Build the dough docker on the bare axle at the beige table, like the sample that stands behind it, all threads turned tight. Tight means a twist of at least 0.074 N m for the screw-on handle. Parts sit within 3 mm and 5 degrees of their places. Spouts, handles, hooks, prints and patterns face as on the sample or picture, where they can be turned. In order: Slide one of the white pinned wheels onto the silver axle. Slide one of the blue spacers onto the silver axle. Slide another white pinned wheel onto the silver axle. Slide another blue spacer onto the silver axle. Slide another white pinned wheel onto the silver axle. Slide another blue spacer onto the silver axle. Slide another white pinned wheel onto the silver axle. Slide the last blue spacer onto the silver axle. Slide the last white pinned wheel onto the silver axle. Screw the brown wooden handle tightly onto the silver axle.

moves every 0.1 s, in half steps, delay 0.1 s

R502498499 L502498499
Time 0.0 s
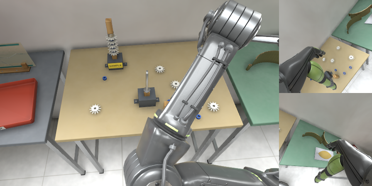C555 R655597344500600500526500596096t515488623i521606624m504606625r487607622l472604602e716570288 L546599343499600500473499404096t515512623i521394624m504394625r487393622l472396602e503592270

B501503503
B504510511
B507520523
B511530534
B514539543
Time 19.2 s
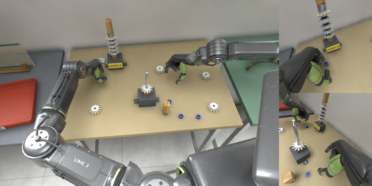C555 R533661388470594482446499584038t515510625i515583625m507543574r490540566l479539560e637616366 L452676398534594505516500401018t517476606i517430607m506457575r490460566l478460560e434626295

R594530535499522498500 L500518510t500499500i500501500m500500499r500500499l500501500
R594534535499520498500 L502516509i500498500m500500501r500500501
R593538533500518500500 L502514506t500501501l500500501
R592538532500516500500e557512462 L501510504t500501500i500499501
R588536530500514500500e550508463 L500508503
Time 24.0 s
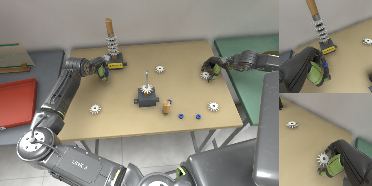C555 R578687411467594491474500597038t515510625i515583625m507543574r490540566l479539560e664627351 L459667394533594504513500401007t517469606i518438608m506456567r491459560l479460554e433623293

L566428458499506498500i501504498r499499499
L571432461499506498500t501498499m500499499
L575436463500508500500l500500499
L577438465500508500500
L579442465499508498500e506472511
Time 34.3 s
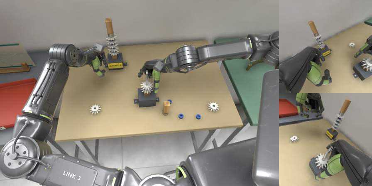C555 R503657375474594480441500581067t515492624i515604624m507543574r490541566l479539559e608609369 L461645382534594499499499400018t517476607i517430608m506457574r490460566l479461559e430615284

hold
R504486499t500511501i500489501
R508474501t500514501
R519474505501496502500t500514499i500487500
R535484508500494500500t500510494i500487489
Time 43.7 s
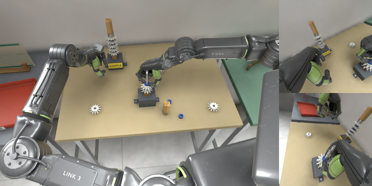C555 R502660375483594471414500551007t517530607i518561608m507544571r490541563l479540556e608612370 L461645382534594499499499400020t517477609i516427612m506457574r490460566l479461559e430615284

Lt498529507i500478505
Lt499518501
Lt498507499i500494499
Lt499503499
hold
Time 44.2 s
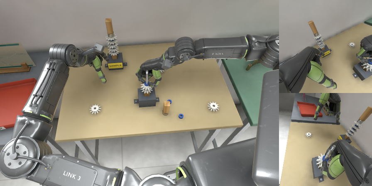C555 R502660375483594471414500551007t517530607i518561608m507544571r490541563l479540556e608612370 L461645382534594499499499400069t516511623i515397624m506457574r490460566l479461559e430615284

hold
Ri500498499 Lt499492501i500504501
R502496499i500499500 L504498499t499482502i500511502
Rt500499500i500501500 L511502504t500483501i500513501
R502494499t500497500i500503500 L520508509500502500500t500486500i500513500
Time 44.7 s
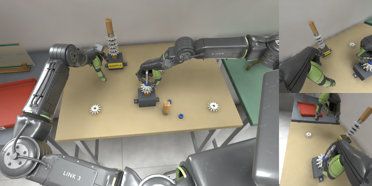C555 R502660375483594471414500551008t517530607i518562608m507544571r490541563l479540556e608612370 L461645382534594499499499400055t515500624i515403625m506457574r490460566l479461559e430615284

R504486502t500494501i500505499 L538518519500506500500t500495500i500511500
R508476504t500492501i499508499m500500501r500500501l500500501 L555528528500510500500t500495500i500503500e513504538
R519474511500506500500t500497500i499506500m500500502r500500502l500500502 L570534536500512500500t500490500i500507500m500500498r500500499l500500499e519504549
R532478518500514500500t500500499i499503500m500500503 L576538541500512500500t500497500i500502500m500499500r500499500l501500500e525510560
R561500518500520500500r500500502l500500502 L579540545500512500500t500495500i500507500m500500499r500500499l500500499e530512563
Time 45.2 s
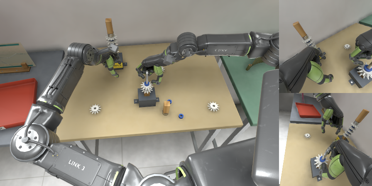C555 R504656377482594472415500553019t517523607i517570608m507544572r490541564l479540558e609610370 L474653390534594496491499400035t515486624i515416625m506457573r490460565l478461559e433616293

R583522511500524500500 L579540545501512502500t500504500i500499500m500500501r500500501l500500501
R594542489498526501500e589498490 L579540542501512502500i500499500
R591548466498526501500e584502487 L579540542502512499500
R580552446500524500500 L578542543502512499500
R570554434500522500500 L576542544501512502500
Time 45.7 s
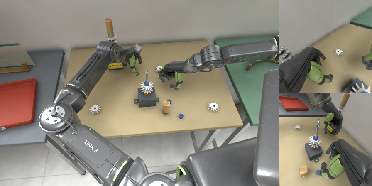C555 R526665375475594477430499571018t517524607i517570608m507544574r490541565l479540559e630609368 L495664402533594492480499402037t515489624i515417625m506457574r490460566l478461560e443620310

R563554425498520501500 L577540546501512502500
R553552419497516500500 L575542543500510500500
R538546419499512498500 L568538538502510499500
R524540424500510500500 L557530534503508500500
R511528443500506500500 L540520524503506500500e542508528
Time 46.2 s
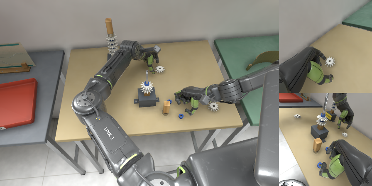C555 R540679355472594480442500581018t517524607i517570608m507544574r490541565l479540559e641620365 L515676414532594488469499405038t515489624i515417625m506457574r490460566l478461560e458628326

R501516463500504500500 L526512513
R498508481 L511504504
L503500500500500500500
R500498497 L499498498
hold
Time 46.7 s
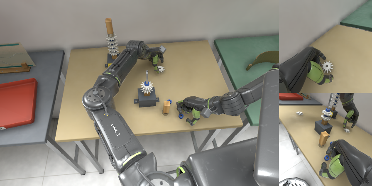C555 R541683348471594481444499583018t517524607i517570608m507544574r490541565l479540559e639626366 L520679417532594488467500406038t515489624i515417625m506456574r490460566l478461560e465629330

hold
hold
R499506506 L501504504
R498516514 L500514510
R496528521 L502526516
R493534523e494512499 L504534517
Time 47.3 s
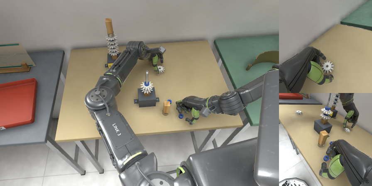C555 R540685351471594481444499583018t517524607i517570608m507544574r490541565l479540559e639627366 L520681418532594488467499406038t515489624i515417625m506456574r490460566l478461560e466630331

R495532517502500499500 L502530512
R499522506502500499500 L501520504
R500510497 L500508500
R500502497
hold
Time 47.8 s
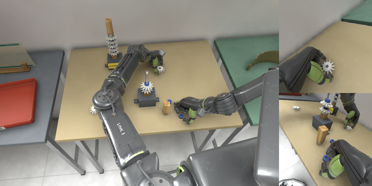C555 R540692354472594482444500583018t517524607i517570608m507544574r490541565l479540559e639630365 L520687421532594488467499406038t515489624i515417625m506457574r490460566l478461560e471634333

hold
L500500497t500488500i500512500
L500502497
Lt500497500i500504500
Lt500496499i501503499m500500499r500500499l501500499
Lt500494499i501505499m500500497r500500497l501500497
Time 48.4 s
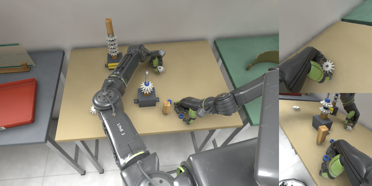C555 R540692354472594482444500583018t517524607i517570608m507544574r490541565l479540559e639630365 L520688421532594488467500406026t516482625i515425626m506457574r490460566l478461560e471634333

hold
Lt499492499i500506499m500500497r500500497l500500497
Lt499491499i500508499m500500497r500500497l500500498
Lt500490499i501509499m500500497r500500497l500500498
L500498497t500489498i501510498m500500497r500500497l501499498
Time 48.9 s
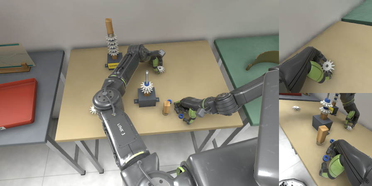C555 R540692354472594482444500583018t517524607i517570608m507544574r490541565l479540559e639630365 L520688421532594488467500406023t516479624i515427625m506456570r490460562l479461556e471634333

L500488497t500489498i501511498m500500497r500500497l501499498
L499476496
L493464488i500507499m500500497r500499498l500499498
L483454475500498500500t500496500i500503500m500499498
L469440461500496500500t500498500i500501500m500499499r499498499
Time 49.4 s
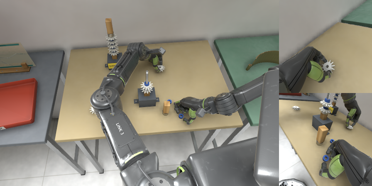C555 R540692354472594482444500583018t517524607i517570608m507544574r490541565l479540559e639630365 L520683420532594488467499406016t515475624i515432625m506456565r490460558l479460553e469632332

L460428450500494500500m500500502r499499501l500500501e434454463
L457420442499494498500t500497500i500503500l500500502
L456420438499494498500m500500503r500500502
L456418438499494498500m500500502
L457418440497494500500m500500502r500500502l501501501
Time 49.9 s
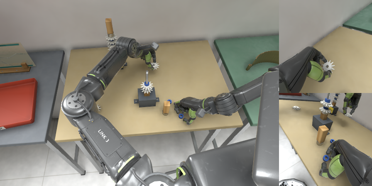C555 R540692354472594482444500583018t517524607i517570608m507544574r490541565l479540559e639630366 L509665407532594491472500404016t515475624i515431625m506456566r490458559l478459554e452621320

L459418438498494501500t500498500m500500502l501501502
L459420436500494500500i500502500m500500502r500501502e457462440
L464422432499496498500m500500503r500501502l500500502
L467422429499496498500t500498500
L475430430497496500500t500499499m500500502r500500502l500500502
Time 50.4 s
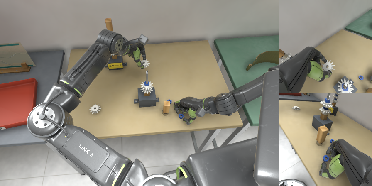C555 R539692354472594482444499583018t517524607i517570608m507544574r490541565l479540559e639630365 L498643390533594493478500402016t515475625i515431626m506456570r490459562l479460556e439612304

L485438436498496501500
L493456452m500500501
L498472471500498500500t500499500
L502486486m500500501
Lr500500501
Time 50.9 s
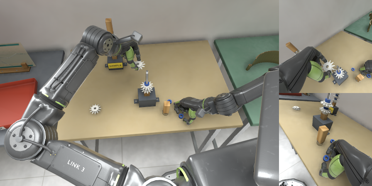C555 R539692354472594482444500583018t517524607i517570608m507544574r490541565l479540559e639630365 L493630376533594494482500402017t515475624i515431626m507457572r490459564l479460558e434608293

hold
L502498499
L503498498
L512498496
L523500494
L538502490
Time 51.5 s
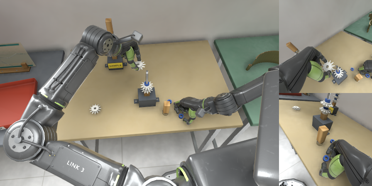C555 R539692354472594482444500583018t517524607i517570608m507544574r490541565l479540559e638630365 L494630375533594493482499402017t515476624i515431626m507457572r490459565l479460558e434608293

L545506489e507492512
L532514492e502494503
L513520494
L503522498499500498500
L500526500
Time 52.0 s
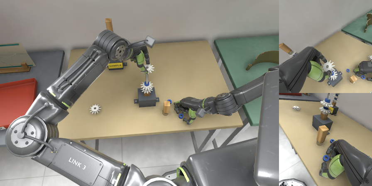C555 R540692354472594482444500583018t517524607i517570608m507544574r490541565l479540559e638630365 L502633374533594494482500402017t515476624i515431626m507457572r490459565l479460558e435607294

L502538499
L502552496
L500560497
L502560499
L503544498
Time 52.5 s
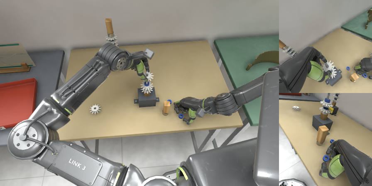C555 R539692354472594482444500583018t517524607i517570608m507544574r490541565l479540559e638630365 L502645374533594493482499402017t515476624i515431626m507457572r490459565l479460558e434612293

L502528499
L502512499
hold
hold
R502500499t501505500i501495500 Lt500499500i500501500
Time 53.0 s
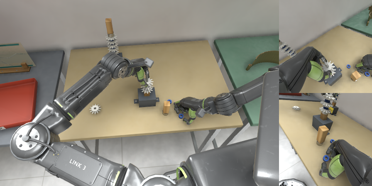C555 R539692354472594482444500583018t517524607i517570608m507544574r490541565l479540559e639630365 L502652374534594493482499402017t515475624i515431626m507457572r490459565l479460558e433615293

L502496499t501500500i500500501
R502500499t500504500i500495500 Lt500502500i500498500
Rt500502500i500496500 L502496499t500505500i500496500
L500490497t500510500i500490499
Rt500502500 L499482498t500512500i500487499m500500501r500500501l500500501
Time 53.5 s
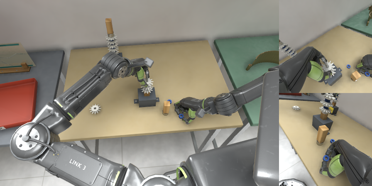C555 R539692354472594482444500583010t517529607i518564608m507544574r490541565l479540559e639630365 L502652374533594493482499402020t515477624i515429626m507457572r490459565l479460558e433615293

Rt500499499 L492478499
R502496499t500501498i501497498m500500498r500500499l500500499 L482480497m500500502
R502484499t500500499m500500497r500500497l500500497 L462488494i500499500l501501501
R500468500t500502499i500497499m500500497 L443496492e487500464
R499446508t500502500m500500497r499500497 L426506487501498502500
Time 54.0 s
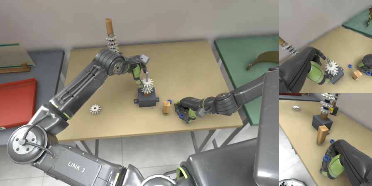C555 R540692354472594482444500583009t517529606i518562607m507544573r490541565l479540559e639630365 L498648373533594493482499402038t515489624i515416625m507457574r490459566l478460559e432614290

R498426520m500500497r499500497l501501498 L415512483
R490410529t500502500i500497499m500500497l501501498 L414522479
R480402536i501496499m500500497r500501498l500501498 L416528478
R470402539r500501498 L420534477500498500500
R461404541500498500500l500500499e470432501 L422540475
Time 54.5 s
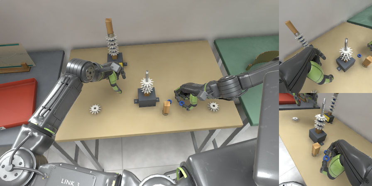C555 R538673359472594482444499583008t517530606i518562608m507544568r490541560l479541555e639615366 L477652369533594494483499402038t515489624i515417625m507457574r490459566l479461560e429618277

R450410540 L428548473
R443414540 L434554471
R436420538502500499500 L436558471501498502500
R430426538i500497499r500500501 L440558473
R427436533t501501499m500500501l501500501 L449554477
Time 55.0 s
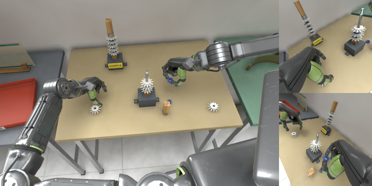C555 R522646371472594481443500582007t517531607i518562608m507544567r490541559l478541554e627600366 L455667361534594494484500401038t515489624i515417625m507457574r490459566l479461560e428622265

R431448529 L455544482498498501500
R449464520 L468528489
R469478509 L482514494
R487488503 L495504497
hold
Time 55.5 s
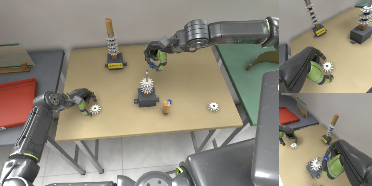C555 R506635377473594481443500582008t518531606i518562608m507544567r490541560l479541555e611595366 L444678357534594494485499401038t515489624i515417625m507457574r490459566l479461560e428623262

hold
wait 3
L503496500
hold
hold
hold
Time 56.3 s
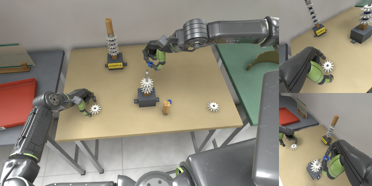C555 R505634377472594481443500582008t518531606i518562608m507544567r490541560l479541555e610595366 L444678357533594494485499401038t515489624i515417625m507457574r490459566l479461560e428623262

R494500492 L503500500
R488504484 L504502502
R486512486 L504506505
R490520487 L503510508
R497524492 L504516512501502502500
R500524497 L504518515
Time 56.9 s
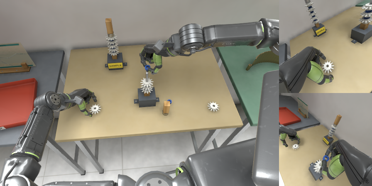C555 R502637374472594481443500582008t518531606i518562608m507544567r490541560l479541555e607596366 L444680359533594494485499401038t515489624i515417625m507457574r490459566l479461560e428624264

R503530498 L503518510
R503536498 L503518508
R503548498 L502516503
R502554499t499501500i501496498e497522505 L503512500
R502544499 L502508499e499496506
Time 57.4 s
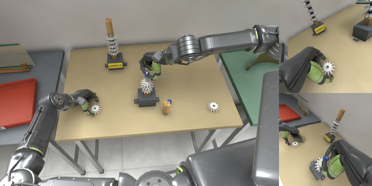C555 R502646374472594481443500582008t518531606i518562608m507544567r490541560l479541555e607601368 L444685362533594494484499401038t515489624i515417625m507457574r490459566l479461560e428626267

R503526498 L502504499
R503510498
hold
hold
hold
Rt500500499i500498499 L502498499t500488500i500512500
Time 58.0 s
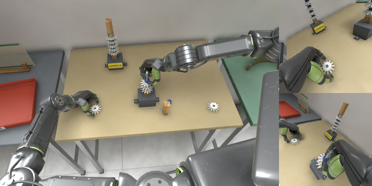C555 R502654374472594481443500582008t517530607i518562608m507544567r490541560l479541555e607603368 L444687362533594494484500401038t515489624i515417625m507457574r490459566l479461560e428625268

R502496499t500500499i500499500 L502500499
Rt500498500i500502500 Lt500499500i500501500
Rt500496500i500504500 Lt500496499i501503499m500500499r500500499l500500499
R503494500t499492502i499508500m500500502r500500502l500499501 Lt500494499i501505499m500500497r500500497l500500498
R504490499t499495500i499506500m500500504r500499503l500500502 Lt500492499i501508499l500500497
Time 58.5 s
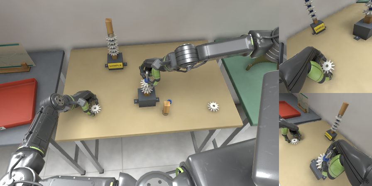C555 R502654374472594481443500582011t518528607i518564608m507544568r490541560l479541555e607603368 L444687362533594494484500401027t516482624i515424625m507457574r490459566l479461560e428625268

R506484501t499498499m500500505r500499504l500500502 Lm500500497r500500497
R506480501t500501499r500499503l500500502 Lt500492499i501507499m500500497r500500497l501500497
R511480504m499500503r500500502 Lt500491499i501508499m500500497r500500497
R517486505r500500502l500500502 L503498498t500490499i500510499m500500497r500500497l501499498
R526496507l500500501 L504488499t500490498i500510498m500500497r500500497l500499498
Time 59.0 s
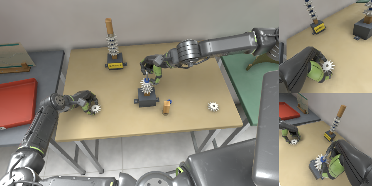C555 R503650375472594482443500582018t517524607i517570608m506544574r490540565l478540558e608602368 L444687362533594494484500401021t516478624i516428625m507456569r490460560l479461555e428625268

R536502510 L506476501t500489498i501511498m500500497l500499498
R546510509498500501500l501499501 L514464502500504500500t500492499i501508499m500500497r500499498l500499498
R553518506 L528454506500508500500t500497500i500503500
R555528502 L547440511500512500500t500499500i500501500m500499500r499498500l500499500
R552534497 L562428517500514500500m500499502r499499501l500500501
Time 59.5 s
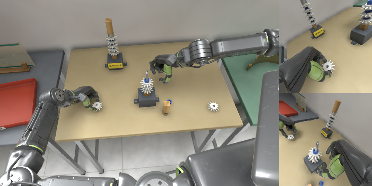C555 R514653378472594481443500582018t517524607i517570608m506544574r490540566l479539559e618604368 L448679363533594493480499402016t515475624i515432625m507456565r490459557l479459552e428624268

R545540492 L569422519500516500500t500496499i500504499m500500502r500500502l500500502
R541544488 L572420520500516500500i500504500m500500502
R538548483 L573420518499514498500t500497500i500503500m500501502r500501502l501501502
R532548479498500501500 L575420520499512498500t500499500i500502500m500500502e509472544
R524550476 L573420521500512500500m500500503r500500502l500501502
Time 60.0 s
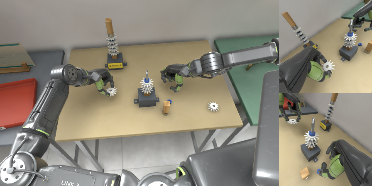C555 R525666375472594481443500582018t517524607i517570608m506544574r490540566l479539559e629610368 L466659368532594488467499406016t515475624i515431625m507456568r490459560l479460555e429620276

R520550474e510526500 L574420523502510499500i500501500r500500502
R514548473 L576424521502510499500t500499500m500500502r500500502l500500502
R510542474 L576426521500508500500m500500502
R508534478 L572430520500506500500r500500502
R505524483 L565438517500504500500l501500501
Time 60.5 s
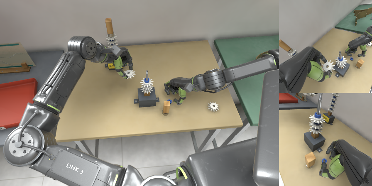C555 R529679369472594481444500583018t517524607i517570608m506544574r490540566l479539559e632618368 L486638375530594486459500409017t515475624i515431626m507456571r490459563l478460557e433612290

R503516488 L547456511500504500500m499500501
R501508492 L529474505
R501504494 L513486500
L504494499m500500501
hold
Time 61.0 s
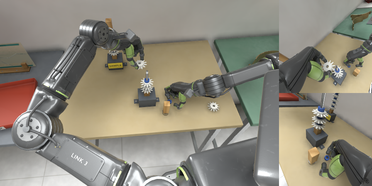C555 R529683367472594481444500583018t517524607i517570608m506544574r490540566l479539559e632622368 L495630377530594485457499410017t515475625i515431626m506457572r490459564l479460558e437608298

hold
hold
hold
L502500496
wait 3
R501500502 L513498494
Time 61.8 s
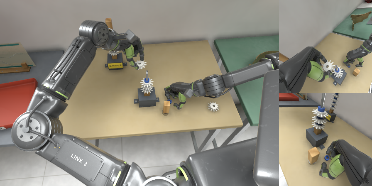C555 R529683367472594481444500583018t517524607i517570608m506544574r490540566l479539559e632622368 L495630377530594485457500410017t515475625i515431626m506457573r490459564l479460558e436608298

R501502504 L524498488r500501501e502490499
R501506507 L533500484501500502500
R500510510500502500500 L536504481501498502500
R500514513 L526514487
R498518517 L509522495
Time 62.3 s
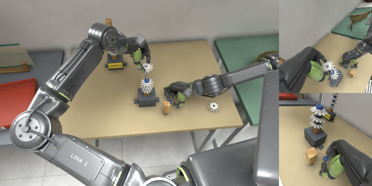C555 R529685369472594481444500583018t517524607i517570608m506544574r490540566l479539559e632623368 L502632374529595486457500410017t515475625i515431626m506457573r490460565l479460558e437606297

R498520514 L502526499
R499518508 L502530499
R499516506 L503540498
R501514502 L502550496
R502510499 L502544499
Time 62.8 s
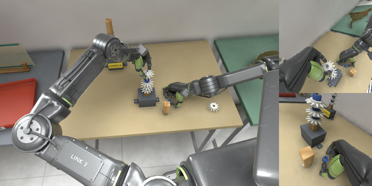C555 R528690372472594481444500583018t517524607i517570608m506544574r490540566l479539559e631626368 L502641374530594486458500409017t515475625i515431626m506457573r490460565l479460558e436610297

R502504499 L502528499
L502512499
hold
hold
R502500499t501505500i501494500 L502496499t500499500i500501500
